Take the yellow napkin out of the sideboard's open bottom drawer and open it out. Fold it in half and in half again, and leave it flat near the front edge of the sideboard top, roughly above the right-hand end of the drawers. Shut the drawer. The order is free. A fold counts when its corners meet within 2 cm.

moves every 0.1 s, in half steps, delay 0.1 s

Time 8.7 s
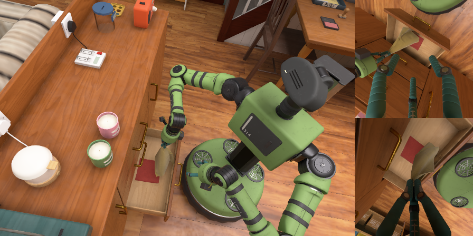C557 R516746369478597492545517587004e528699443 L550729327470585543564551443063e614694253

R497354472498472522500 L490516497537486522494
R497354474500472522500e454448461 L492516499539486524500
R497354476500474520500e451424459 L492514497539486524493
R498352478502476520500e451406457 L492514497539486524500
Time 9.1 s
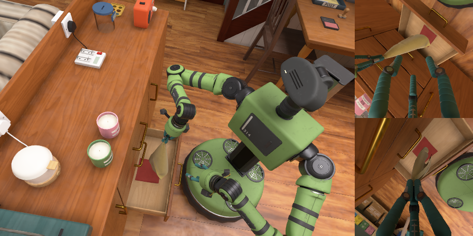C557 R515726365469594488531522593004e521692437 L548731327458572555561567459054e627703251

R498352480502478520500e458402462 L490514497539486524493
R498352482502478520500e467396459 L490514497539486522500
R498352484502480520500e474392465 L492514497539486522494
R497352486502480520500e487388469 L491512495537486522500
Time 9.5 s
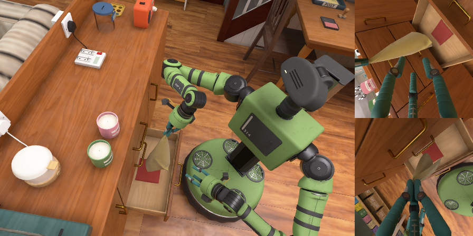C557 R515701362460590485516523596004e515675430 L547734327445552565554582480039e638710252

R499356486502480520500e495390474 L492514497537486524497
R499376488502484518500e502402486 L492512497532488521500
R499402490501488514500e507422487 L494510497526490515500
R499440494501492508500 L496506496515492510500
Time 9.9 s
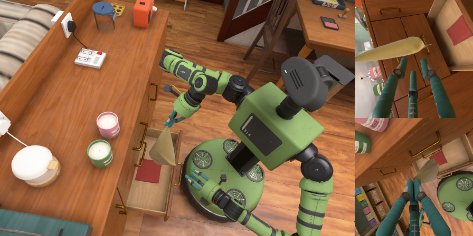C557 R515679360452586482503523597004e514658427 L546736326435531569544590501033e645716255

hold
hold
R498498500 L500500500500500500500
hold
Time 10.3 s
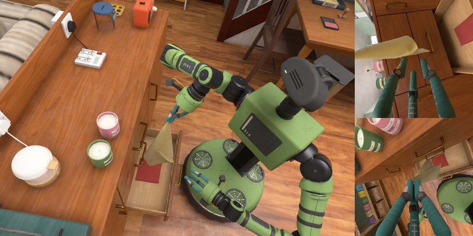C557 R515673359451585481500522597004e515656426 L545737326432526569541591507033e647717256

hold
hold
hold
hold
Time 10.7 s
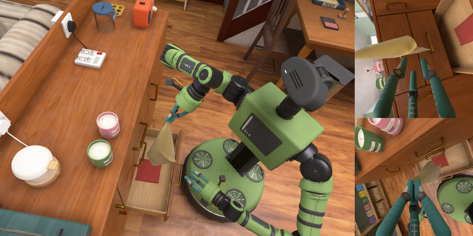C557 R515673359451585480500522597004e515656426 L545737326432526569541591507033e647717256

hold
hold
hold
hold
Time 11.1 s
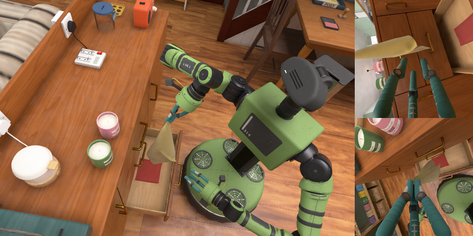C557 R515673359451585480500522597004e515656426 L545737326432526569541591507033e647717256

hold
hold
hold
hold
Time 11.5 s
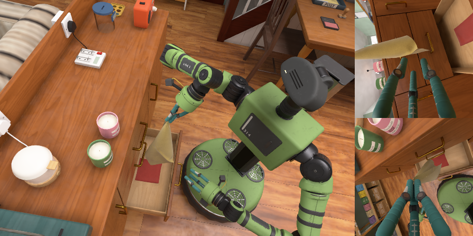C557 R515673359451585480500522597004e515656426 L545736326432526569541591507033e647717256

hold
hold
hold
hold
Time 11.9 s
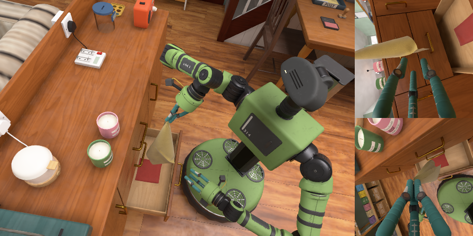C557 R515673359451585480500522597004e515656426 L545736326432526569541591507033e647717256

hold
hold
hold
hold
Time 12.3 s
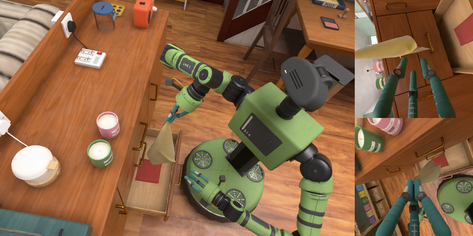C557 R515673359451585480500522597004e515656426 L545737326432526569541591507033e647717256

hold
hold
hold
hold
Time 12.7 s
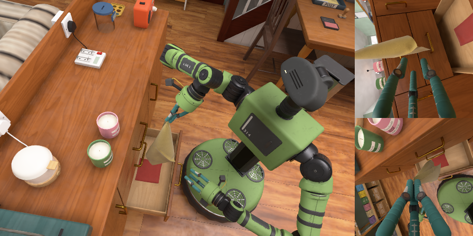C557 R515673359451585480500522597004e515656426 L545737326432526569541591507033e647717256

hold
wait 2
R500500500485524496500e509482513
R500500500471550489500e514472523
R500500500458570484500e521462528
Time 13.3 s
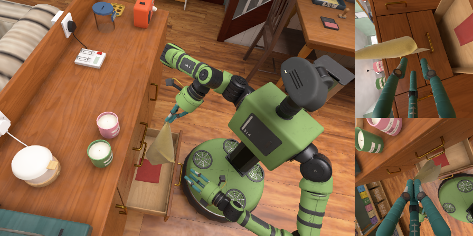C557 R514673359450585481511528595004e516654428 L545737326432526569541591507033e647717256

R500500500456576483490e521462528
R500500500456578481500
R500500500456578481500
R500498500454578481500
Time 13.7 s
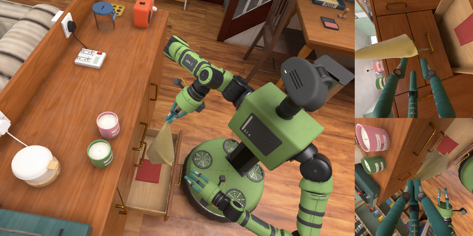C557 R514673359450585481556548567004e518649431 L545736326432526569541591507033e647717256

R500500500454578481500e505494506
R500500500454578483500
R500500500456578481500
R500500500456578481500
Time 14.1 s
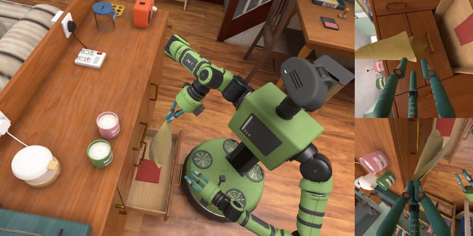C557 R515673359450584481580554528004e519648432 L545736326432526569541591507033e647717256

R500500500456578481500
R500500500454578483500
R500500500454578483500
R500500500454578483500
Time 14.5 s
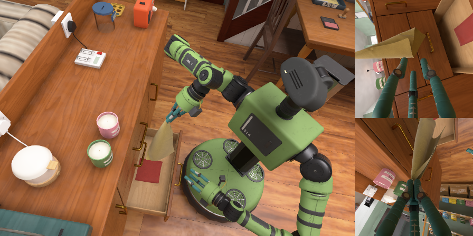C557 R514673359450585481586546477004e519648431 L545736326432526569541591507033e647717256

R500500500456578481500
R500500500456578481500e502494504
R500500500456576481500
R500500500454576483500
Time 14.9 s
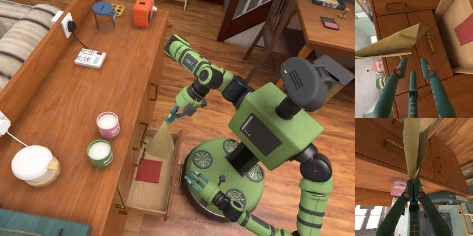C557 R514673359450585481569526433004e519648432 L545736326432526569541591506033e647717256

R500500502456574483500
R500500502468554487500
hold
hold
